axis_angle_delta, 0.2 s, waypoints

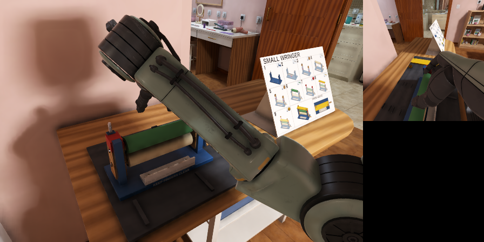R 669 149 224, 60 0 -80, -2 -100 -2, 56, tips 19 4 149, 20 105 150, 7 53 89, -13 49 79. Base. Camera 219 388 474, 71 -48 -51, -55 -84 2

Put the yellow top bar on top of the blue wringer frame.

position: 1.0 -5.1 0.0; rotation: -0.04 1.00 -0.01 5.1; gripper: 5.7; thumb: 0.0 0.0 0.0; index: 0.0 0.1 0.0; middle: 0.0 0.0 0.0
base: 0.0 0.0 0.0
